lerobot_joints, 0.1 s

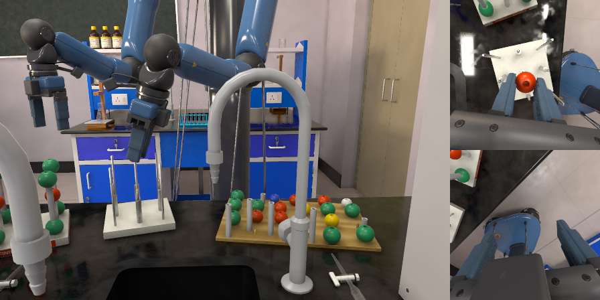R joints 5 11 103 0 -113 1, 487 -250 1002, 0 0 -100, -10 -99 0, 94. L joints -13 11 92 15 -93 123, 518 56 959, 10 -30 -95, -95 -32 0, 29. Torso joints 820. Base. Camera 1067 521 1135, -88 -40 -24, -41 91 -1
{"right_j1.pos": 4.9, "right_j2.pos": 10.5, "right_j3.pos": 102.8, "right_j4.pos": 0.1, "right_j5.pos": -113.4, "right_j6.pos": 0.9, "right_grip.pos": 100, "left_j1.pos": -12.7, "left_j2.pos": 11.5, "left_j3.pos": 91.6, "left_j4.pos": 15.5, "left_j5.pos": -93.2, "left_j6.pos": 123.4, "left_grip.pos": 31, "t1.pos": 819.6, "forward.pos": 0.0, "left.pos": 0.0, "turn_left.pos": 0.0}

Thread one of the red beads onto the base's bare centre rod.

{"right_j1.pos": 4.9, "right_j2.pos": 10.6, "right_j3.pos": 102.7, "right_j4.pos": 0.1, "right_j5.pos": -113.4, "right_j6.pos": 1.0, "right_grip.pos": 100, "left_j1.pos": -12.5, "left_j2.pos": 11.2, "left_j3.pos": 88.3, "left_j4.pos": 15.5, "left_j5.pos": -89.8, "left_j6.pos": 122.3, "left_grip.pos": 25, "t1.pos": 819.5, "forward.pos": 0.1, "left.pos": -0.1, "turn_left.pos": 0.0}
